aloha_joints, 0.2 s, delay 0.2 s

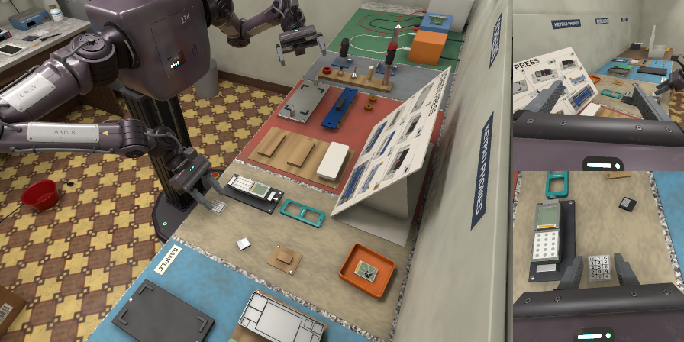R joints 67 88 -101 142 -21 -48 -78, 403 -233 39, 66 7 -75, 11 -99 0, 48. L joints -25 41 39 138 -50 18 -129, 427 195 268, 63 -78 -7, -77 -61 -19, 110. Torso joints 660. Base. Camera 844 -577 712, -43 53 -73, 81 58 -6
[-0.444, 0.710, 0.683, 2.412, -0.875, 0.317, -2.253, 1.00, 1.167, 1.538, -1.770, 2.487, -0.362, -0.840, -1.356, 0.44, 0.660, 0.000, 0.000, 0.000]

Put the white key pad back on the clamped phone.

[-0.444, 0.709, 0.683, 2.412, -0.875, 0.317, -2.254, 1.00, 1.112, 1.515, -1.812, 2.451, -0.216, -0.847, -1.469, 0.44, 0.660, 0.000, 0.000, 0.000]
